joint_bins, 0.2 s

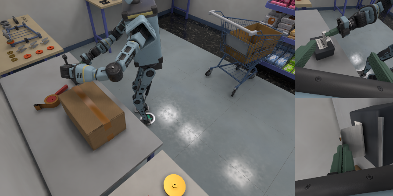R joints 44 11 -64 79 -15 -27 144, 561 69 133, 78 53 -32, -26 -18 -95, 0. L joints 64 58 -55 77 136 -78 97, 487 286 304, 0 -91 -42, -100 0 0, 110. Torso joints 514. Base. Camera 52 1411 1098, -6 -68 -73, -100 9 -1

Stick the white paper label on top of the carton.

143 122 124 121 142 124 124 0 128 128 128 127 128 128 128 255 128 128 128 128
